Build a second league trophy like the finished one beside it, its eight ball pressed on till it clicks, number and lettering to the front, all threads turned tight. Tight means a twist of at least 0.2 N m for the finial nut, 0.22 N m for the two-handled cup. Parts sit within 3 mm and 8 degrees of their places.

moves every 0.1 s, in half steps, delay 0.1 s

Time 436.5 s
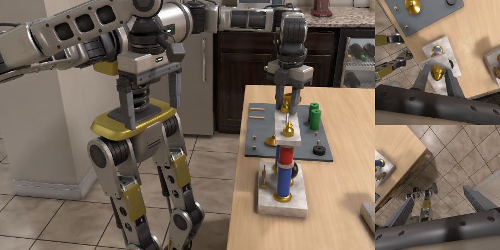C526 R481576418500600500436500423110e413545421 L563609494499600500577501436034e576562564

hold
hold
L500500500500544500480
L500500500500588500500
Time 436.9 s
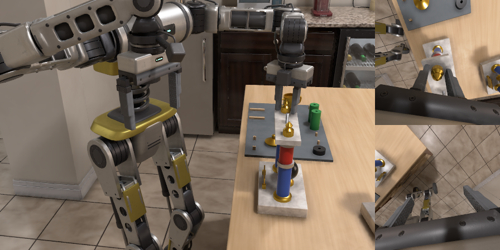C526 R481576418500600500436500423110e413545421 L563609494499600500578501437034e576562564

L500500500500606500500e500492497
L500500500500608500500
L500500500500608500500
L500500500500608500500
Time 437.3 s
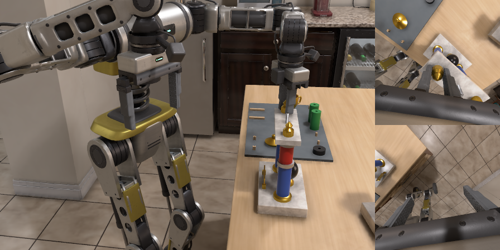C526 R481576418500600500436500423110e413545421 L563609494500600501512501401024e576562564

L500500500500608500500
L500500500499606501500
L500500500499606501500
L500500500500608500500
